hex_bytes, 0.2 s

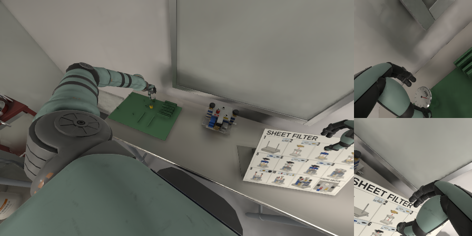R 469 338 161, 1 100 0, 53 0 85, 43, tips 12 12 104, 18 67 105, 3 67 106. L -179 594 643, 0 100 0, -31 0 -95, 56, tips 12 -5 104, 18 -73 105, 4 -73 105. Base. Head 33 54. Camera 674, 0 81 59, 100 0 0

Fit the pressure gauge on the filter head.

8008008008008008007868008008008008008008008008007F980B8A08008008004E2800800800800800800800800800800800800800800
